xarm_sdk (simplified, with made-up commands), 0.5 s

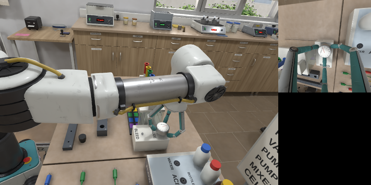R 572 -585 92, 10 19 -98, -83 -52 -18, 49, tips 0 -31 199, 27 16 200, -26 15 200. Base. Camera 213 -851 526, 54 64 -55, 80 -59 10
arm.set_servo_cartesian([572.3, -584.9, 91.8, -169.3, 6.1, -56.9])
arm.set_gripper_position(237)
arm.move_thumb(0.0, -30.5, 199.2)
arm.move_index(27.5, 15.6, 199.7)
arm.move_middle(-26.2, 15.0, 199.7)
base.move(0.0, 0.0, 0.0)

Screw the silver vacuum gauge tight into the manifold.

arm.set_servo_cartesian([572.2, -584.3, 91.1, -176.9, 11.9, -105.3])
arm.set_gripper_position(140)
arm.move_thumb(0.0, -14.6, 194.5)
arm.move_index(6.4, 4.4, 193.2)
arm.move_middle(-5.8, 2.0, 192.4)
base.move(-0.1, 0.0, 0.0)
